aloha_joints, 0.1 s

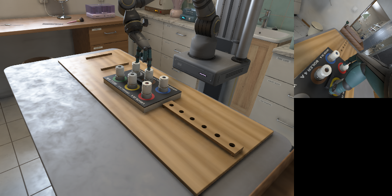R joints -11 33 -20 83 50 73 -107, 522 81 121, 0 0 -100, 12 99 0, 48, tips 12 -2 105, 12 81 106, 6 36 62. Torso joints 500. Base. Camera 967 650 408, -55 -66 -52, -79 62 4
[-0.196, 0.572, -0.347, 1.446, 0.878, 1.280, -1.876, 0.60, 0.012, -0.002, 0.105, 0.012, 0.081, 0.106, 0.006, 0.036, 0.062, 0.500, 0.000, 0.000, 0.000]

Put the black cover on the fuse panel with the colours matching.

[-0.325, 0.212, -0.431, 1.737, 0.790, 1.051, -1.486, 0.60, 0.013, -0.002, 0.105, 0.012, 0.081, 0.106, 0.006, 0.037, 0.061, 0.500, 0.000, 0.000, 0.000]
